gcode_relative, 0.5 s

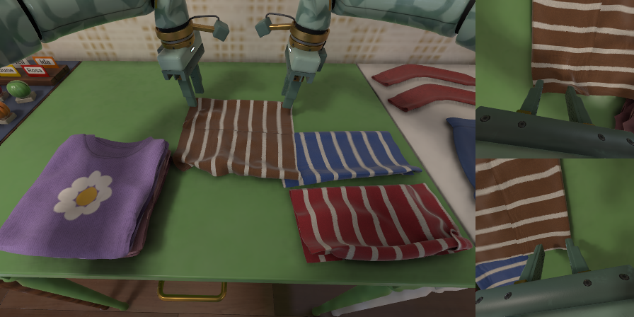R 688 -115 852, 3 10 -99, 100 -7 3, 37. L 694 100 853, 4 -11 -99, -97 23 -6, 38. Base. Head 0 50. Camera 248 0 1153, 64 0 -77, 0 -100 0

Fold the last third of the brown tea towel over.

T1 G91 G1 X18.5 Y1.1 Z-3.6 A0.2 B3.9 C0.1 S36.7
T2 G91 G1 X20.8 Y-1.6 Z-3.9 A-0.1 B4.7 C7.7 S38.4
